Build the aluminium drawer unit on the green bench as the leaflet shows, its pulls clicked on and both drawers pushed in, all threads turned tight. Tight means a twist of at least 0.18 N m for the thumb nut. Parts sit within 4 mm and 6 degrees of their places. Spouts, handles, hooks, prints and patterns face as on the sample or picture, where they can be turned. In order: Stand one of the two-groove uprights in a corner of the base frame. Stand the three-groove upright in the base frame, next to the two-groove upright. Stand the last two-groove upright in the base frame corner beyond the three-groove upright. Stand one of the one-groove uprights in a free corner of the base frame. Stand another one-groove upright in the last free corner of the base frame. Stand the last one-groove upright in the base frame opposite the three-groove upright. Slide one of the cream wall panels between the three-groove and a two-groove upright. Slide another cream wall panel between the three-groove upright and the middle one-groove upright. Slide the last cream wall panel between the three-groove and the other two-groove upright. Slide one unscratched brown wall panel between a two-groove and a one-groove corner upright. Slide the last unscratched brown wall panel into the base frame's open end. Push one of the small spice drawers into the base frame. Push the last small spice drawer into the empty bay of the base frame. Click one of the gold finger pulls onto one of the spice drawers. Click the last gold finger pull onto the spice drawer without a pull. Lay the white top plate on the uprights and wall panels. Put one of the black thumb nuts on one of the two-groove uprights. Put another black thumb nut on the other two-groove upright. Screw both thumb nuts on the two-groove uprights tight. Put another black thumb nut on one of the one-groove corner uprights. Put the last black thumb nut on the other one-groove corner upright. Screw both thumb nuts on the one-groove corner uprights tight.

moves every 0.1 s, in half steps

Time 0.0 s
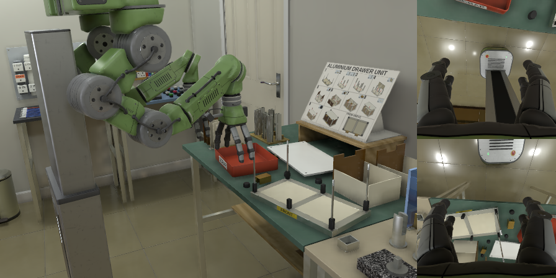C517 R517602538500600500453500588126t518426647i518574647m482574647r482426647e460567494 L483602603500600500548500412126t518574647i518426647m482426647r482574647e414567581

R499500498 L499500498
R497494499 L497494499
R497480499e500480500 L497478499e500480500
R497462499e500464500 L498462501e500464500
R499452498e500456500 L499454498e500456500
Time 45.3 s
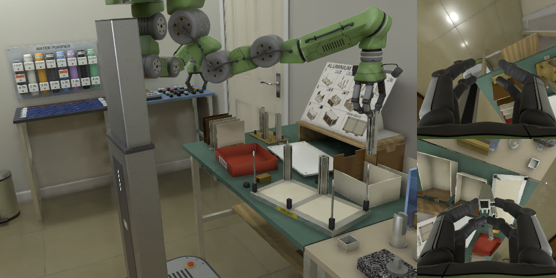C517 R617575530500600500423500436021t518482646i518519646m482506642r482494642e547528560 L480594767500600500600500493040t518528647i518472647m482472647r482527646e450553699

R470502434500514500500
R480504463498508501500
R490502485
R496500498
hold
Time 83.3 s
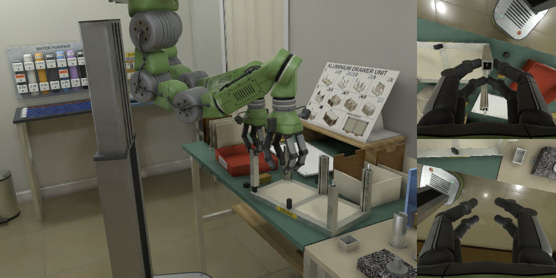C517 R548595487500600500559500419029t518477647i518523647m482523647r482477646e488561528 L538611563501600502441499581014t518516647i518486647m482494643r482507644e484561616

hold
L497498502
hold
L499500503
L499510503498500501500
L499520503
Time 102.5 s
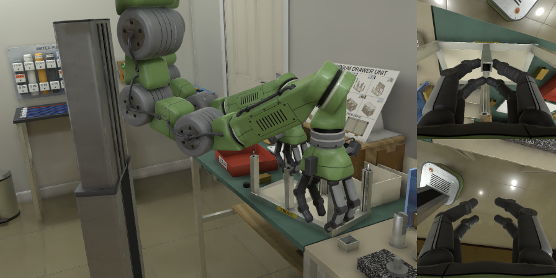C517 R555595417500600500558500419029t518477647i518523647m482523647r482477646e496561458 L561616530505600505441499581014t518515647i518485647m482493643r482506643e491571561

L498506504
L498502501t500495498i500506498m500501499r500499499
Lt500499500i500501500m500500501r500499500
L498496501t500501500i500499500m500499500r500501500
Lt500502500i500499500m500498500r500502500
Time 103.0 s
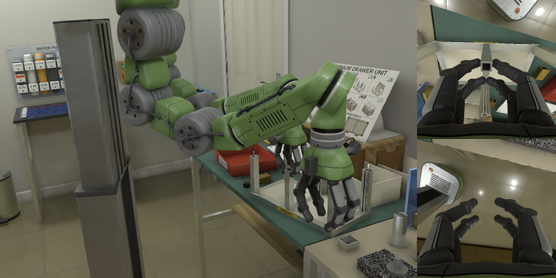C517 R555595417500600500558500419029t518477647i518523647m482523647r482477646e496561458 L561617530505600505441499581018t518516647i518483647m482492644r482507643e491572561

L497490502t500502500i500498500m500498500r500503500
L497480502t500503500i500498500m500497500r500503500
L501468509t500506500i500494500m500490502r500510502
L506460520t500505499i500495499m500489502r500511502
L515458540m500490502r500510502
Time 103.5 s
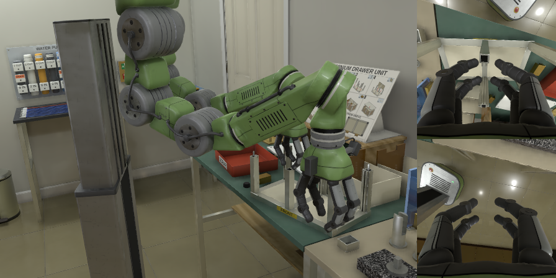C517 R555595417500600500558500419029t518477647i518523647m482523647r482477646e496561458 L563610532506600505441499581029t518522647i518478647m482482645r482517645e492569562

L523466566501502502500i500499500r500506502
L532474594501504502500m500496501r500504501
L537482615498506501500
L533486627498504501500t500496500i500505500m500504500r500496500
L526488632501504502500r500496500
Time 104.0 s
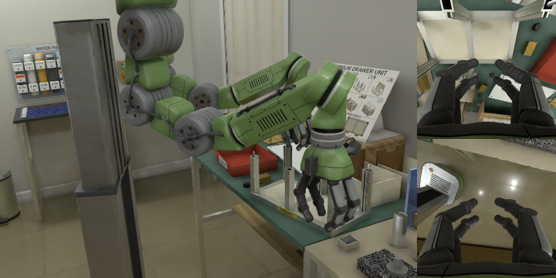C517 R555595417500600500558500419029t518477647i518523647m482523647r482477646e496561458 L571604559504600503444500583026t518521646i518479647m482480646r482520646e496565569

L517490636501504502500t500496500i500505500m500505500
Re502502499 L510492636500506500500t500497499i500506498m500505499r500495499e505484540
L500496635500506500500t500488496i500518493m500517494r500484494
L491498634t500499500i500503499m500503499r500498500
L484502634501504502500t500493498i500510497m500510496r500491497
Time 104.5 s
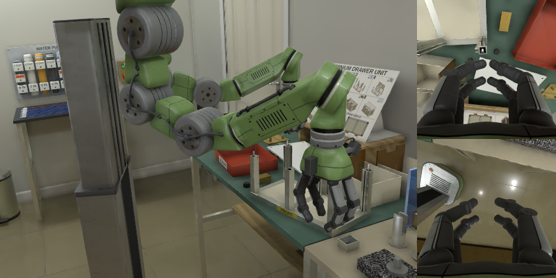C517 R555595417500600500558500419029t518477647i518523647m482523647r482477646e496561458 L572603593504600502447500585007t518513645i518491644m482491644r482511644e497562579

L477504634501506502500t500505502i500491503m500491503r500508503
L467506631501506502500t500504502i500492503m500492503
L459508629501504502500
L451508625501504502500
L443508623500504500500
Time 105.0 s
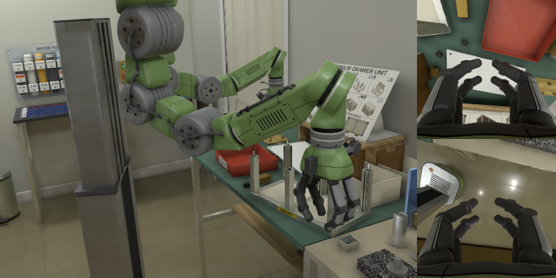C517 R555595417500600500558500419029t518477647i518523647m482523647r482477646e496561458 L563605627502600501452500588017t518517647i518484647m482484646r482517646e496561590

L435510619500504500500
L429510613501504502500
L422510610501504502500
L416508605501504502500
L410508599501506502500
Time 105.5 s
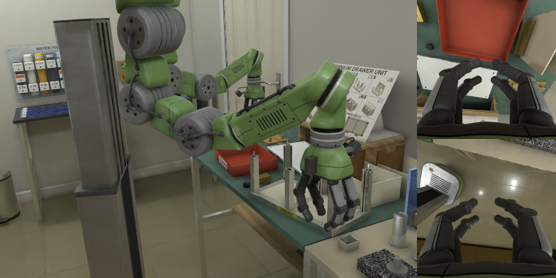C517 R555595417500600500558500419029t518477647i518523647m482523647r482477646e496561458 L546608653502600500455501589018t518517647i518483647m482483646r482517646e491560600

L404510594501506502500
L400510587501504502500
L398510578501504502500
L408510564499504503500
L424510549
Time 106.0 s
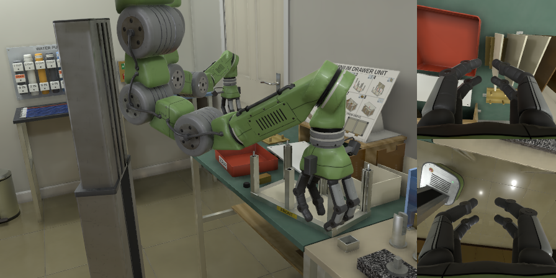C517 R555595418500600500558500419029t518477647i518523647m482523647r482477646e496561458 L519611676501600499459501591018t518517647i518483647m482483646r482517646e483560609

L449508532501502502500
L471506515
L489502505
L496500501
hold
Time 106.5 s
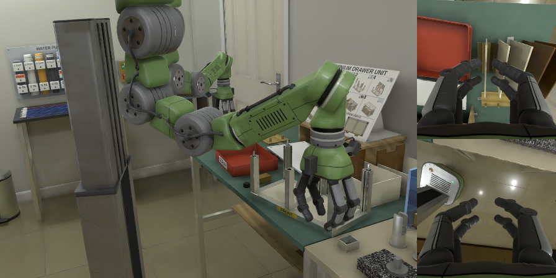C517 R555595417500600500558500419029t518477647i518523647m482523647r482477646e496561458 L514612680500600500460500592018t518517647i518483647m482483646r482517646e481560611

hold
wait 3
L501500494
hold
hold
hold
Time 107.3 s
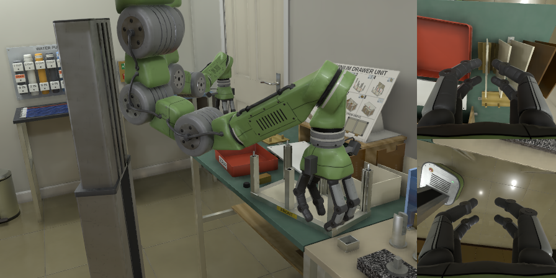C517 R555595418500600500558500419029t518477647i518523647m482523647r482477646e496561458 L514613679500600500460500592018t518517647i518483647m482483646r482517646e481560610

L500502500
L501506502
L502514503
L502520503500502500500
L501524502
